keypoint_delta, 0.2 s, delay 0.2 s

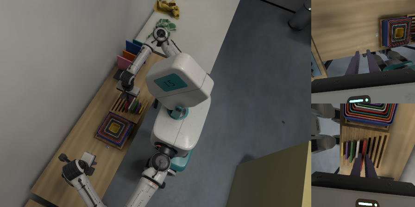R -51 1191 585, 2 100 -1, -91 2 42, 12. L -206 1084 155, 8 98 19, 38 -21 90, 24. Base. Camera 2172, 9 90 43, 99 -10 0

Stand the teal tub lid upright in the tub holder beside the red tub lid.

R500474502 L500500500
